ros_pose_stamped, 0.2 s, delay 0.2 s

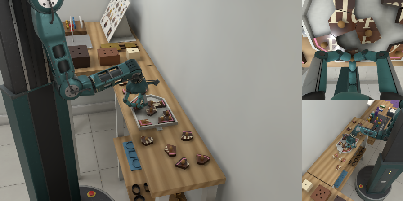R 129 355 23, 0 0 -100, 48 -88 0, 8, tips 0 -13 135, 10 6 135, -10 6 135. Base. Camera 1023 -498 856, -58 61 -54, 71 70 3
pose: {position: {x: 0.1287, y: 0.3546, z: 0.0234}, orientation: {x: -0.970, y: -0.245, z: 0.001, w: 0.001}}
gripper: {position: 0.0081}
thumb: {thumb_x: 0.0000, thumb_y: -0.0135, thumb_z: 0.1352}
index: {index_x: 0.0104, index_y: 0.0060, index_z: 0.1353}
middle: {middle_x: -0.0100, middle_y: 0.0058, middle_z: 0.1353}
base: {forward: 0.0000, left: 0.0000, turn_left: 0.000}

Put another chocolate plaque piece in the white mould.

pose: {position: {x: 0.1289, y: 0.3549, z: 0.0134}, orientation: {x: -0.969, y: -0.246, z: 0.001, w: 0.002}}
gripper: {position: 0.0000}
thumb: {thumb_x: 0.0000, thumb_y: -0.0094, thumb_z: 0.1330}
index: {index_x: 0.0035, index_y: 0.0000, index_z: 0.1293}
middle: {middle_x: -0.0030, middle_y: -0.0002, middle_z: 0.1297}
